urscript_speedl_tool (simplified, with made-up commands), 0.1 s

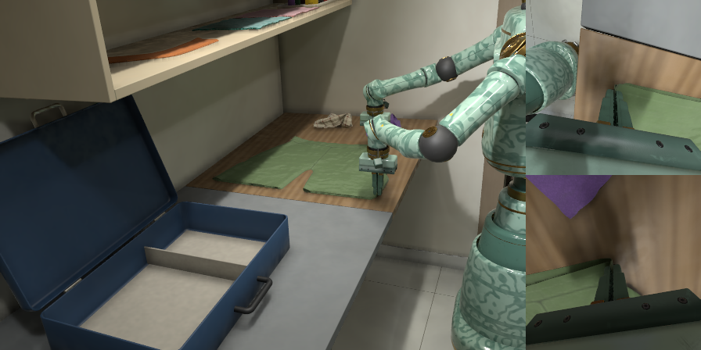R 390 721 1932, 0 100 0, 90 0 -43, 3. L 309 722 1488, 0 100 1, -91 -1 42, 3. Base. Camera 748, -3 39 92, 100 9 0

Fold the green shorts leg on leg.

right: speedl(in_tool([-0.001, -0.002, -0.094, 0.00, 0.00, 0.00]), a=5)
right: rq_move(255)
left: speedl(in_tool([0.001, -0.002, -0.090, 0.00, 0.00, 0.00]), a=5)
left: rq_move(241)
set_base([0.000, 0.000, 0.00])
